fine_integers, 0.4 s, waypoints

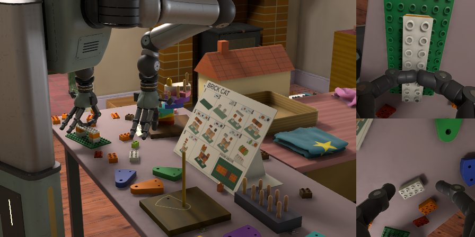R 362 -75 131, -1 -1 -100, -96 -28 1, 53, tips 0 -36 145, 23 100 132, 0 34 146, -23 100 132. L 389 284 59, -1 0 -100, 99 -16 -1, 0, tips 0 10 129, 23 -103 129, 0 -5 131, -23 -100 132. Base. Camera -930 -1217 757, 74 59 -32, 62 -79 -1
36232,-7460,13085,25071,-18770,-17,5295,0,-3632,14467,2303,9998,13154,0,3433,14631,-2303,9998,13155,38862,28351,5895,-23941,-20284,101,0,0,981,12885,2303,-10268,12905,0,-502,13072,-2303,-9952,13193,0,0,0

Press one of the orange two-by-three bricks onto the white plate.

36129,-7441,13159,25081,-18774,-2,5404,0,-3669,14470,2303,10344,12816,0,3468,14636,-2303,10344,12816,38793,28343,8295,-23930,-20293,59,0,0,-303,11963,2303,-9628,13437,0,1534,11498,-2303,-9651,13447,-2,19,0
